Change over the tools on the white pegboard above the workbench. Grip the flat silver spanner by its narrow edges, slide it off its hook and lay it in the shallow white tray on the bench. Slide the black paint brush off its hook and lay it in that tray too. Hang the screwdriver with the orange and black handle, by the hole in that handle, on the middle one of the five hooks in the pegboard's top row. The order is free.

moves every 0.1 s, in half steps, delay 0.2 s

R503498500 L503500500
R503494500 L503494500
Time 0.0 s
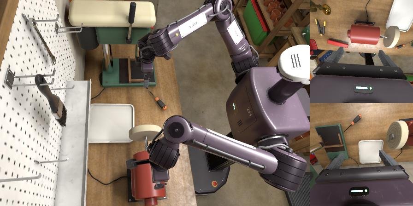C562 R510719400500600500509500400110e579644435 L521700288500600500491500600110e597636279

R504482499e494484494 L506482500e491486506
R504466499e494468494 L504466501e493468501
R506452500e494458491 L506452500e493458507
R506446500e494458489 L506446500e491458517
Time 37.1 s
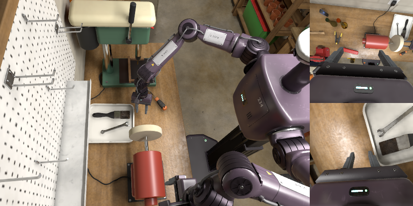C562 R514797390508592462401513511042e561684446 L530679259474597498491500600110e622621249

R553496529484464498500
R555496528484466498500
R555494528483466500500
R553494529482466501504
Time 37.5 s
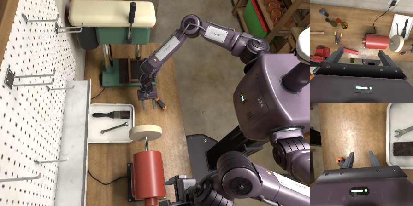C562 R525796397520587456402514482045e565683452 L530679259474597498491500600110e622621249

R556494529480468500500
R555494530480470500500
R553494529479470501500
R551494526480472503500
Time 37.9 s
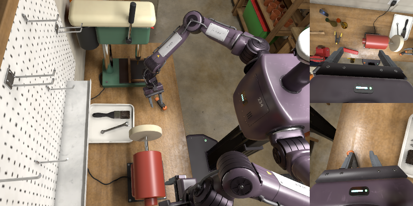C562 R537795403531581450410508457049e568681456 L530679259474597498491500600110e622621249

R539496520483480503500
R527496513487488501503
R514496506494494500500
hold
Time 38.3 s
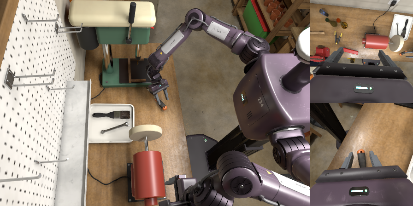C562 R545794408538574445418500443049e570681459 L530679259474597497491500600110e622621249

R503500500
R503500500
hold
hold
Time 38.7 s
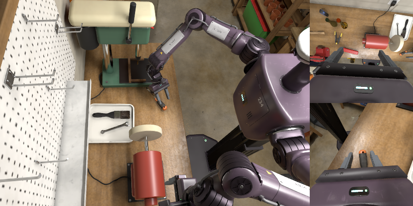C562 R545794408539574445418500442052e570681459 L530679259474597497491500600110e622621249

hold
hold
R500500497
R499500496
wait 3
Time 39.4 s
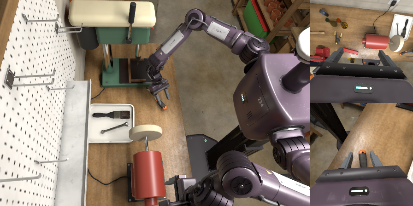C562 R545795407539574445418500443052e569681458 L529679259474597497491500600110e622621249

R501510501496498499500
R500524503492498494500
R499536501487498490500
R499542501485498490500
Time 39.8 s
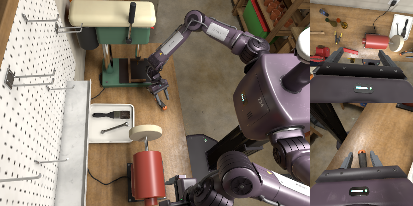C562 R545797408541572443419500442052e568684456 L530679259474597497491500600110e622621249

R501542501489500494500
R503536500494500497500
R503530500
R503524500
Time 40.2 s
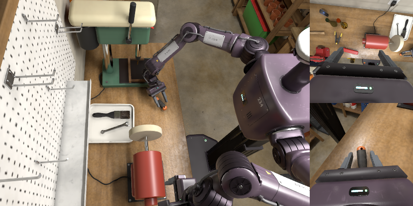C562 R544807408546564438419500441052e566695450 L529679259474597497491500600110e622621249

R503512500
hold
hold
R500498500500500500460
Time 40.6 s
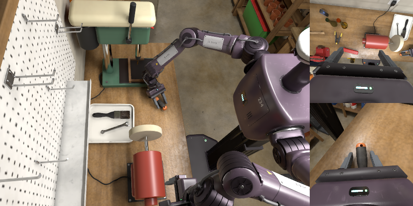C562 R544810408545564438419500441052e566698448 L530679259474597498491500600110e622621249

R501498501500500500460
R503498500500500500460
hold
R503498500500500500460
R503500500500500500466
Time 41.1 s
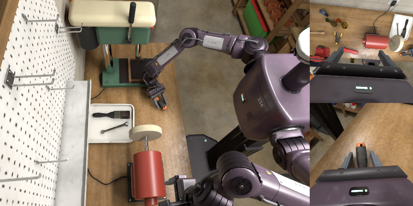C562 R544810408545564438419500441040e566698447 L529679259474597497491500600110e622621249

hold
hold
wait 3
R506480494
R510460490
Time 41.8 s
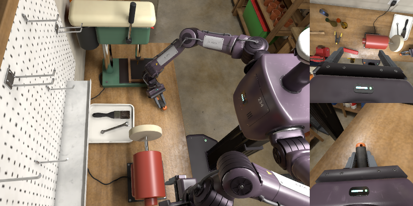C562 R544810408545564438419500441033e566698447 L530679259474597498491500600110e622621249

R510442487501502501500
R512428483503504503500
R507416476506506506500
R505408470510510507500
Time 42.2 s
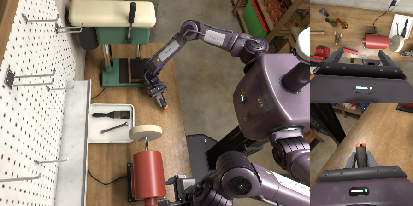C562 R546796404543566438418500443033e568687455 L529679259475597497491500600110e622621249

R502404467513514510500
R499402465514516511500
R498400463511518511500
R496400465511520511500e550478540
